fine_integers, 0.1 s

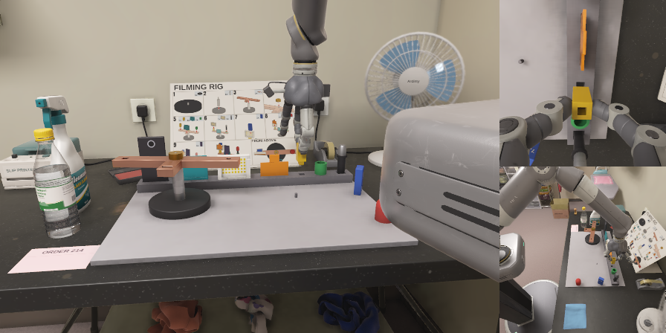R 690 -119 122, 6 -1 -100, 93 -36 6, 17, tips 0 -22 175, 30 112 167, 0 18 178, -30 108 170. Camera -33 357 330, 87 -39 -30, -42 -91 -2
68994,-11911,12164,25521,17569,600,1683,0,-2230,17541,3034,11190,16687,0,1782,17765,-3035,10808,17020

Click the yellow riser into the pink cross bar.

69402,-9256,15950,25531,17590,561,217,0,-953,17057,3034,10390,17187,0,-198,16944,-3034,10922,16910
